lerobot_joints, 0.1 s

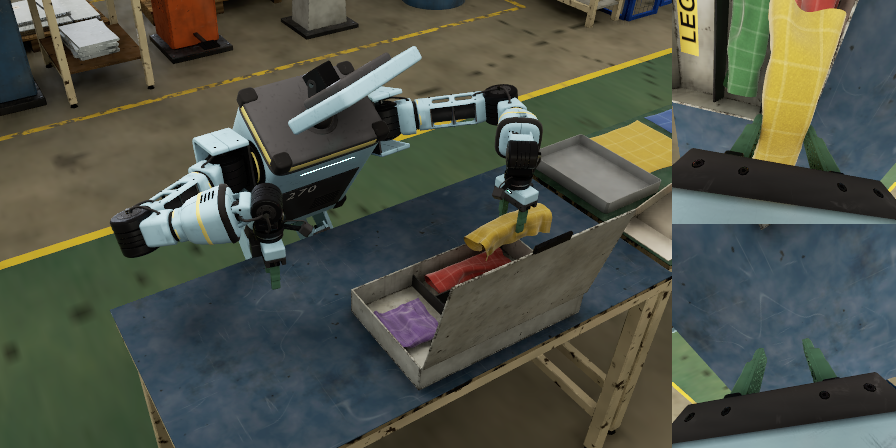R joints 131 66 -79 126 105 -104 -13, 402 -294 176, 0 0 -100, 97 -25 0, 51. L joints 140 59 -101 99 99 -94 -51, 520 355 145, 1 1 -100, -100 1 -1, 54. Torso joints 341. Base. Camera 1538 -817 1272, -68 42 -61, 53 85 -1
{"right_j1.pos": 130.6, "right_j2.pos": 65.6, "right_j3.pos": -78.5, "right_j4.pos": 125.5, "right_j5.pos": 104.6, "right_j6.pos": -103.6, "right_j7.pos": -13.3, "right_grip.pos": 46, "left_j1.pos": 140.2, "left_j2.pos": 59.5, "left_j3.pos": -100.9, "left_j4.pos": 99.3, "left_j5.pos": 99.1, "left_j6.pos": -93.5, "left_j7.pos": -51.5, "left_grip.pos": 49, "t1.pos": 340.7, "forward.pos": 0.0, "left.pos": 0.0, "turn_left.pos": 0.0}

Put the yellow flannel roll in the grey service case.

{"right_j1.pos": 130.6, "right_j2.pos": 65.6, "right_j3.pos": -78.5, "right_j4.pos": 125.6, "right_j5.pos": 104.6, "right_j6.pos": -103.5, "right_j7.pos": -13.3, "right_grip.pos": 46, "left_j1.pos": 138.9, "left_j2.pos": 54.1, "left_j3.pos": -100.0, "left_j4.pos": 94.3, "left_j5.pos": 99.2, "left_j6.pos": -92.8, "left_j7.pos": -51.6, "left_grip.pos": 40, "t1.pos": 340.8, "forward.pos": -0.1, "left.pos": -0.2, "turn_left.pos": 0.0}
